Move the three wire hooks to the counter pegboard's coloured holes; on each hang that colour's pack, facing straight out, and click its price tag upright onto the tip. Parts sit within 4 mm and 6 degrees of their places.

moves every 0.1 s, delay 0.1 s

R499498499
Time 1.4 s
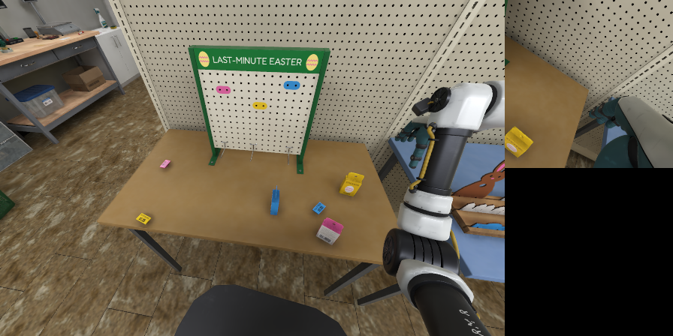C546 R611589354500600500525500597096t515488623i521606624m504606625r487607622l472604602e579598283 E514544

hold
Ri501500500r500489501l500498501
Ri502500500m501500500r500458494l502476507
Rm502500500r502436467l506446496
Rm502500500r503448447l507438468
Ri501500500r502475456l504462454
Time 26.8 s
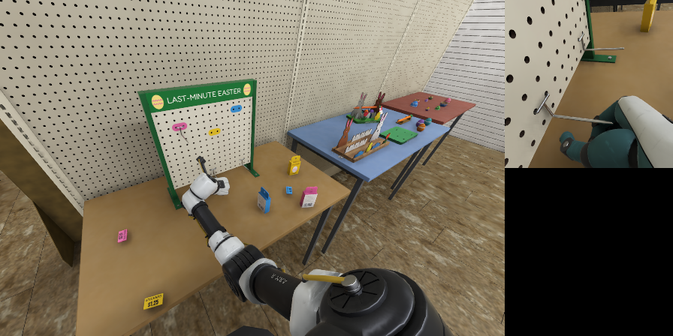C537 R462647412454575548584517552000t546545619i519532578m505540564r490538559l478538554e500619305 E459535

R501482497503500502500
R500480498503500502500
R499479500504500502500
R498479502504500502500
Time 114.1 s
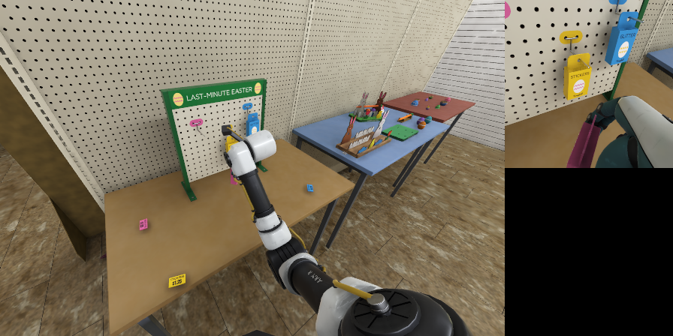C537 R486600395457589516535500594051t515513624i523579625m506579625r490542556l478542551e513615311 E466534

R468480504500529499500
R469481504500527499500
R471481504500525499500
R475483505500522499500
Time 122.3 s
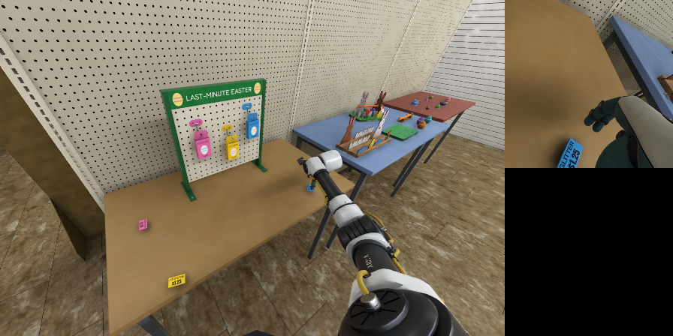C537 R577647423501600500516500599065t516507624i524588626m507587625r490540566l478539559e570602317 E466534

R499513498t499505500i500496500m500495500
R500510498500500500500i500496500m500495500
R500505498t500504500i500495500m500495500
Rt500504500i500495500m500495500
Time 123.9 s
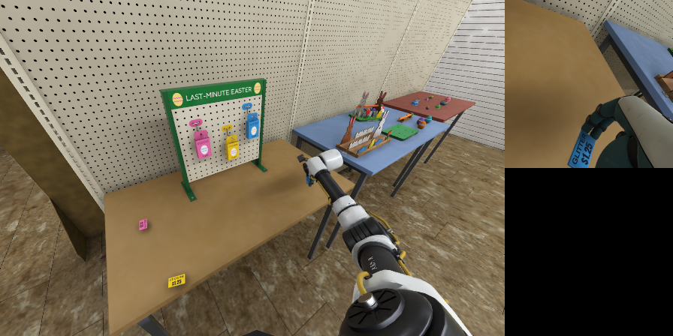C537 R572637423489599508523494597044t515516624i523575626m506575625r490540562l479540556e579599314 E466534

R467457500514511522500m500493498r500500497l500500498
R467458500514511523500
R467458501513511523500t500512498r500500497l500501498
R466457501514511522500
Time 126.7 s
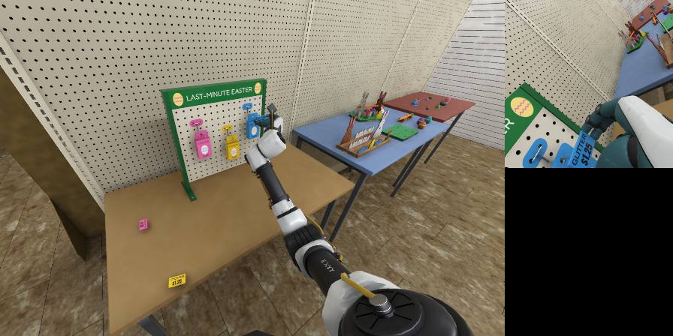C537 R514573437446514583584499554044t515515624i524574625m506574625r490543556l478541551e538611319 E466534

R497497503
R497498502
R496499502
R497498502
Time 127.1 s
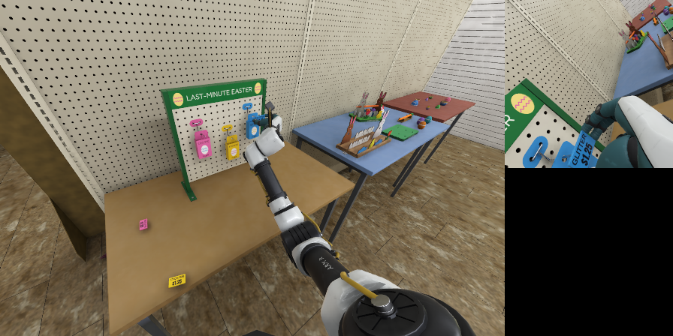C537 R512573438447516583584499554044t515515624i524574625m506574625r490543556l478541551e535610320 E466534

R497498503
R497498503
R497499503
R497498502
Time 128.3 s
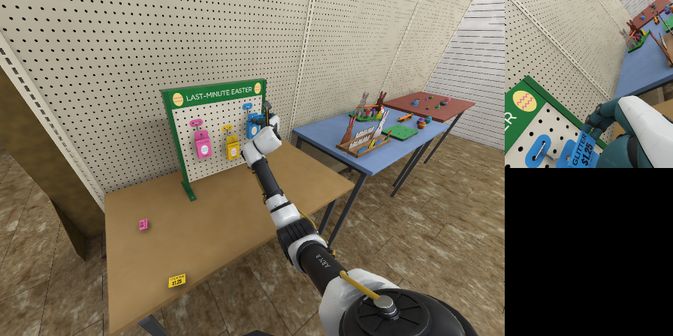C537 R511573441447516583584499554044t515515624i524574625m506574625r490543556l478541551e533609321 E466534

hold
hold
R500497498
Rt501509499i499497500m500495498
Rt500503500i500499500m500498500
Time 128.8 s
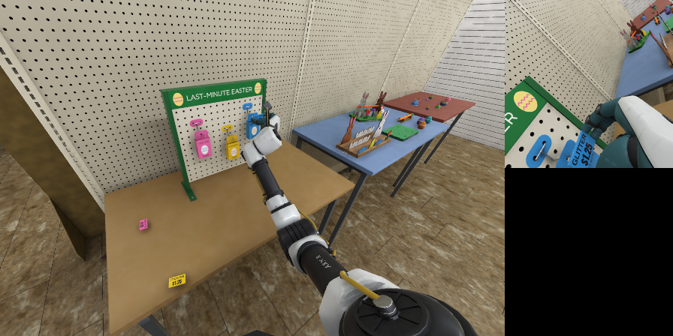C537 R511573440447515583584499554044t515515624i524574625m506574625r490543556l478541551e534609321 E466534

Rt500499500i500501500m500501500
Rt500497500i500503500m500503500
Rt500495500i500505500m500505500
Rt500491500i500510500m500511500r500498504l500500503
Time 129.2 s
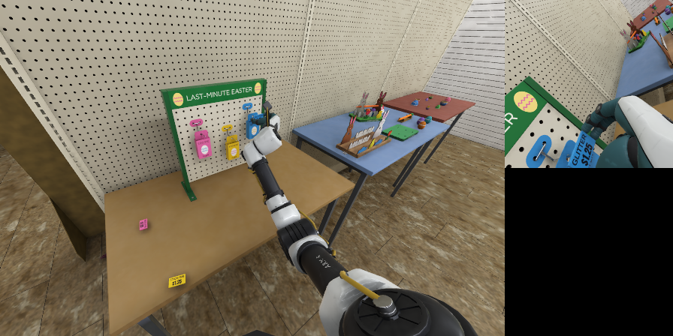C537 R511573440447515583584499554050t515512624i524577625m506577625r490543556l478541551e534609321 E466534

Rt500495500i500508500m500509500r500499503l500499503
Rt500498500m500505500r500498507l501498506
Rm500501500r500500504l500499503
Rr500500504
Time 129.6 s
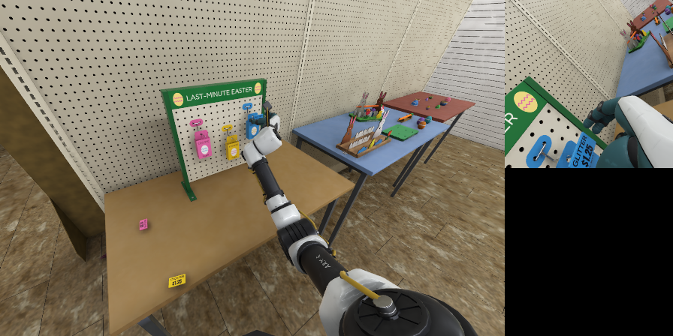C537 R511573440447515583584499554063t515507624i524585625m506585625r490541562l479540556e534609321 E466534

Rr500500502l500500502
Rr500500502
R500498498
R503497494r500499502l500500502
R506497489
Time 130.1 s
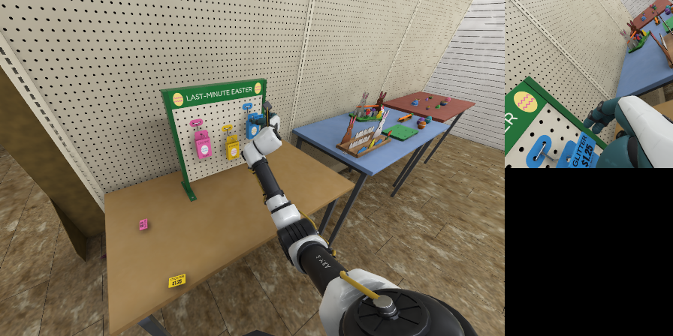C537 R512573440447515583584499554063t514508624i524585625m506585625r490541565l478540558e534609321 E466534

R510496483
R513497479l501499501
R515496476
R515497476
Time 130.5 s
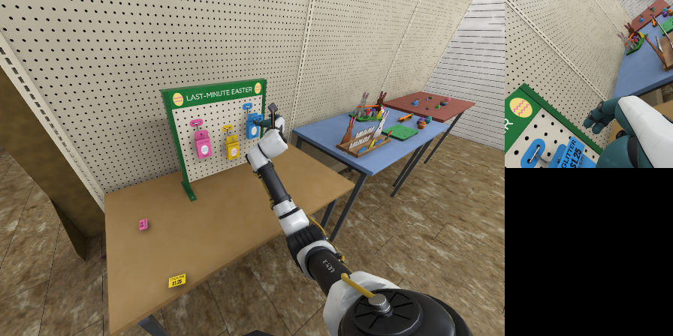C537 R517573432447515583584499554063t514508624i524585625m506585625r490540566l479539560e542613317 E466534

R512497479
R509498483
R505498490
hold
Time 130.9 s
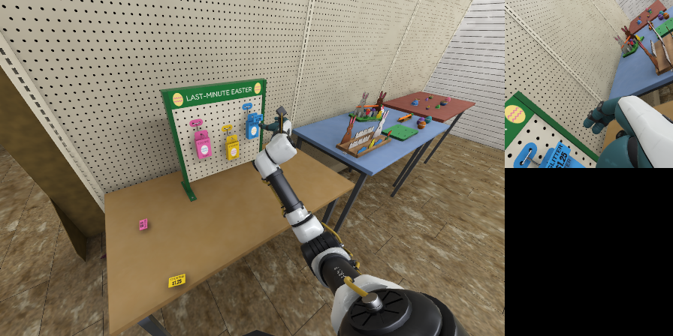C537 R521572426447515583584499554063t514508624i524585625m506585625r490540566l479539560e550615314 E466534

hold
hold
hold
B500501501
B498509507
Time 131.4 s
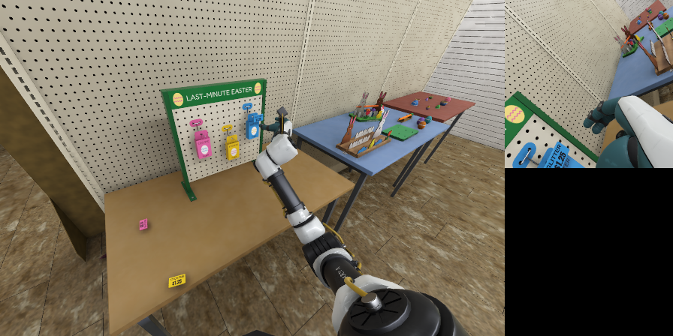C537 R521572426447515583584499554063t514508624i524585625m506585625r490540566l479539560e550615314 E466534

B493522517
B489535527
B487542532
B488541532
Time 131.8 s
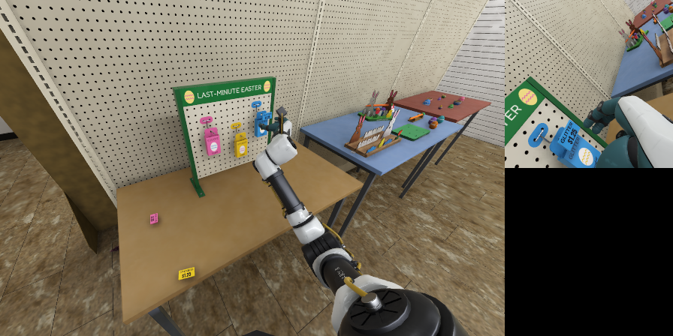C537 R519573425446515583584499554063t514508624i524585625m506585625r490540566l479539560e546615311 E466534

B491531525
B495516513
hold
hold
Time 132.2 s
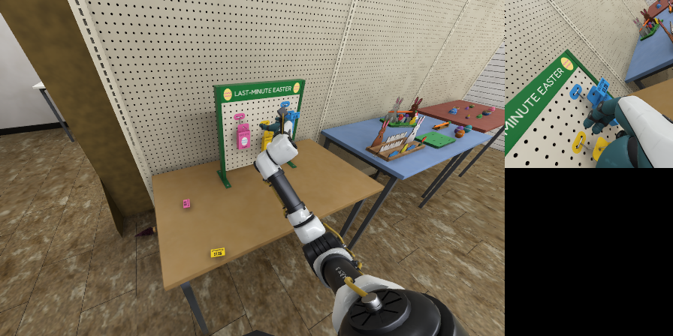C536 R522572427447515583584498554063t514508624i524585625m506585625r490540566l479539560e554615316 E466534

R502500501
hold
hold
hold
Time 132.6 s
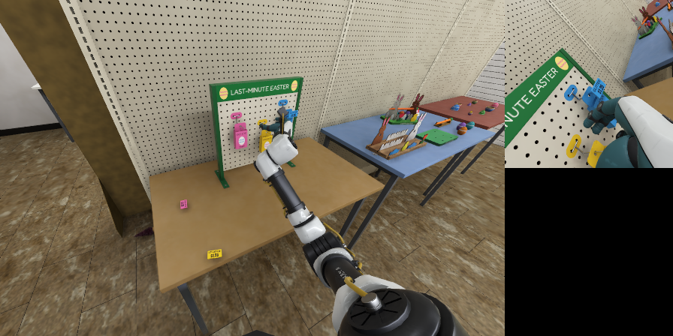C537 R520573426447515583584499554063t514508624i524585625m506585625r490540566l479539560e550615314 E466534

hold
hold
hold
hold
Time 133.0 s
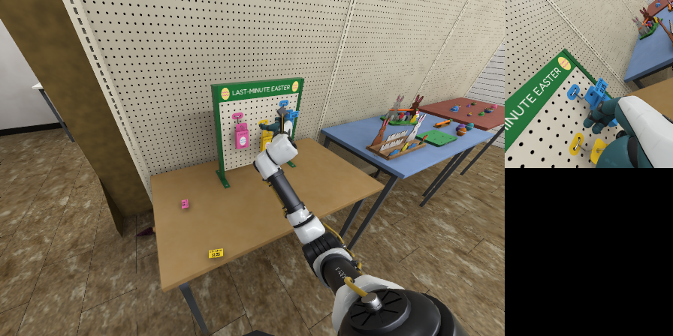C537 R521572426447515583584499554063t514508624i524585625m506585625r490540566l479539560e551615314 E466534

R493503491499497495500t501495500i500506500m500506500
R486508484497493491500
R479514480495489486500t500495500
R474518480494487483500t500498500
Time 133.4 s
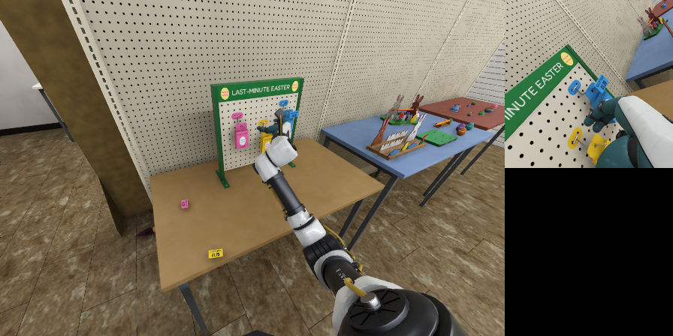C537 R517575422443522579580493559072t515504624i524590625m506590625r490540566l479539560e551617312 E466534

R467522481493485481500
R461525482492484479500
R457526483493484478500
R456526484493484478500
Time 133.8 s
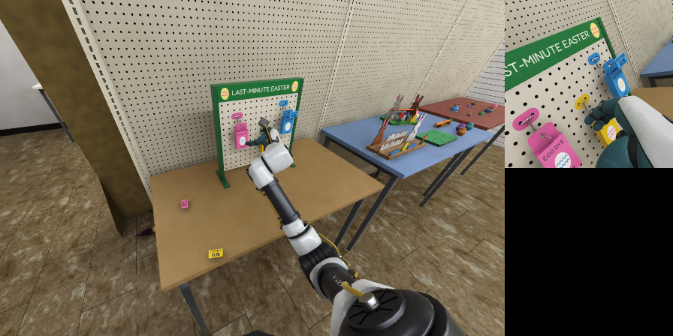C537 R503586415438547563562480576074t515502624i524591625m506591625r490540566l479539560e542621309 E466534

R455527485492484478500
R455526486493484479500
R455527486493484480500
R454528486493485480500
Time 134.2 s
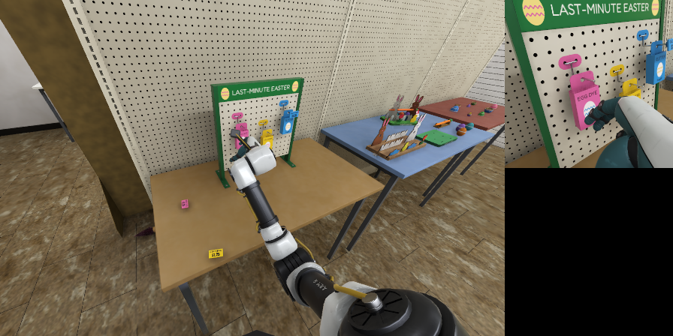C537 R485599408443570543537474589074t515502624i524591625m506591625r490540566l479539560e525622306 E466534

R453527487493485480500
R453527488494486481500
R454528488494486481500
R454528488494486482500
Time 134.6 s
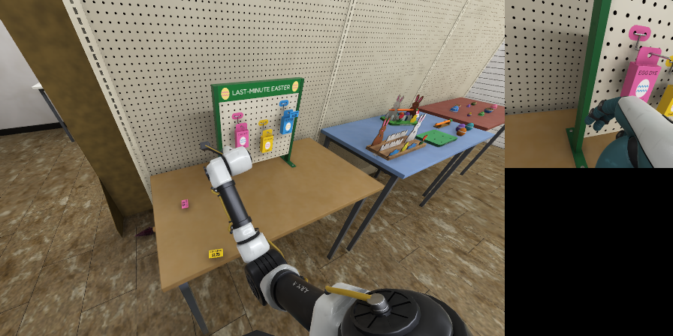C537 R466612403458587525510477597074t515502624i524591625m506591625r490540566l479539560e507618304 E466534

R453528488493486482500
R453528488494487482500
R452528488494487482500
R453528488494487483500
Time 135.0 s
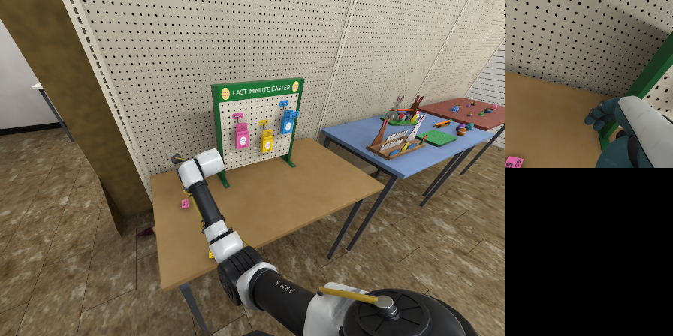C537 R448625398479597510486487598074t515502624i524591625m506591625r490540566l479539560e492610303 E466534

R460527490495489486500
R466529491496491488500
R478528494498494492500
R490525496499497496500
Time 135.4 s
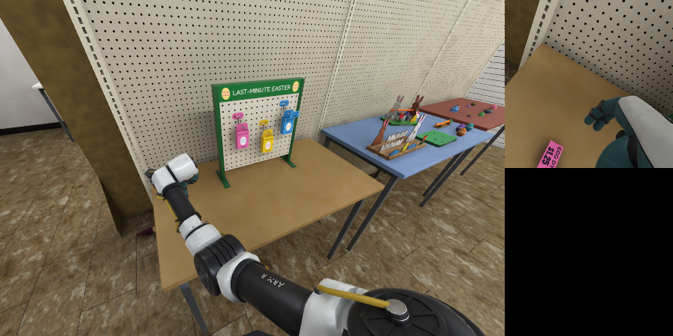C537 R433637395498600501470499595074t515502624i524591625m506591625r490540566l479539560e484600305 E466534

R497516497
hold
R500498499
hold
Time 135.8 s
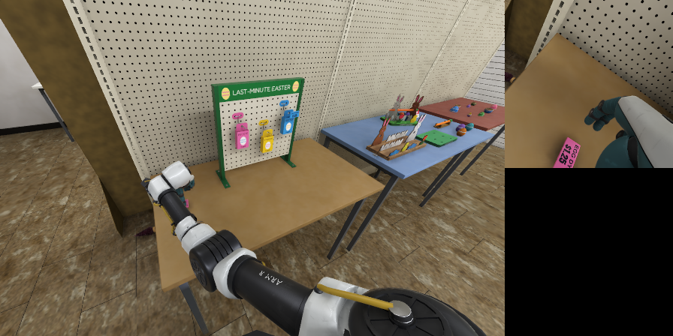C537 R431643394500600500469500595074t515502624i524591625m506591625r490540566l479539560e484600305 E466534

hold
hold
hold
R500498500
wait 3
R500507498t500506500i500495500m500495500
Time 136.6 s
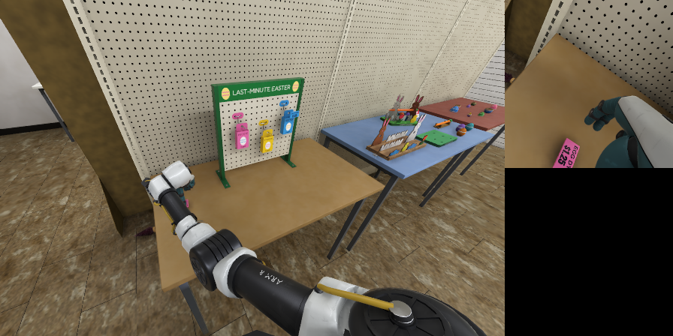C537 R432643395500600500469500595074t515502624i524591625m506591625r490540566l479539560e484600305 E466534

R499516497
R499519497i500495500m500495500
R499516498t500505500i500495500m500495500
R500513498t500505500i500495500m500495500
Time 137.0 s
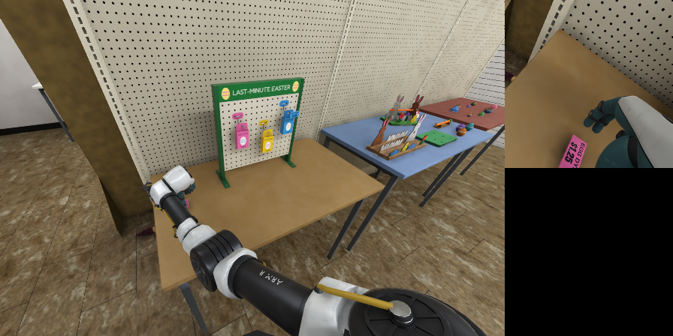C537 R431650394500600500469500595063t515508624i524586625m506586625r490540566l479539560e484600305 E466534

R500510498i500495500m500495500
R500506498t500504500i500495500m500495500
R500501499t500504500i500495500m500495500
Rt500504500i500495500m500495500
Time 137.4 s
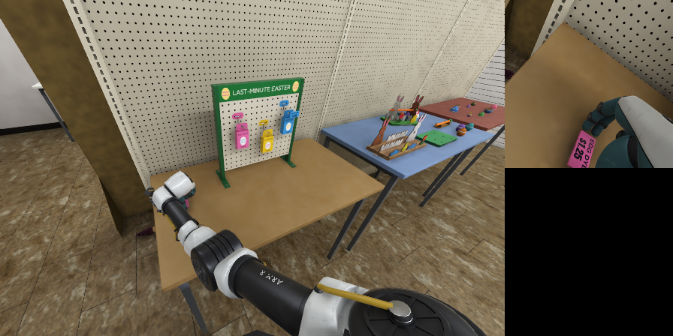C537 R431654394500600500469500595052t515513624i524579625m506580625r490540566l479539560e484600305 E466534

Rt500504500i500495500m500495500
Rt500504500i500495500m500495500
Rt500501500i500499500m500499500
Rt500506499i500499499m500498499r500500499l500501499
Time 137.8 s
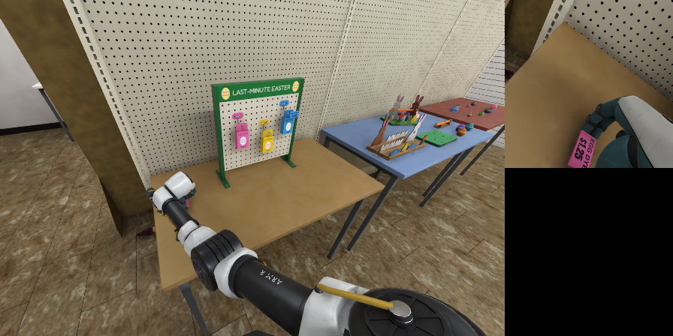C537 R431654394500600500469500595045t515515625i524575626m506575626r490540566l479539560e484600305 E466534

R500495499t500511499i499497500m500497499r500500497l500500497
R501483499t501512498i499495499m500495498l501500497
R505469500502498499500r500500497l501500497
R518463505506494497500t501512499i500493499m500493499r500500497l501501497
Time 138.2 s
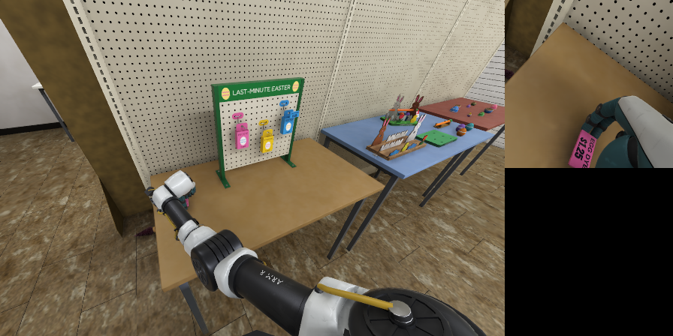C537 R432650395500600500469500595044t515517624i523575625m506576625r490540563l479539557e485601305 E466534

R533464510511490495500r500500497
R545468515515487494500r500500497l500500498
R548472515516485493500r500500497l500500498
R549472516518484492500
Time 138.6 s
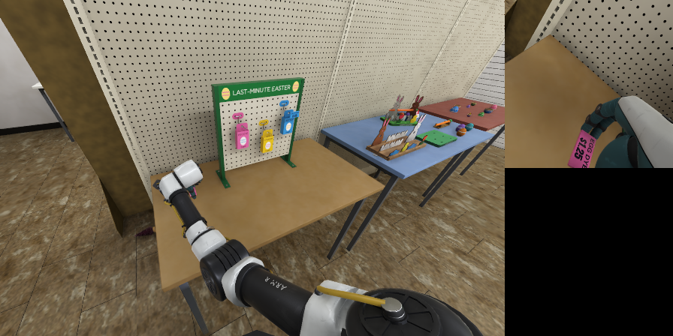C537 R446637400506598517454487588044t515516625i524575625m507575626r491540560l479540554e493611303 E466534

R547472515518484492500r500501498l500501498
R548471515519483492500
R547471514520482492500
R546469513521481492500t501513498r499501499l500501499
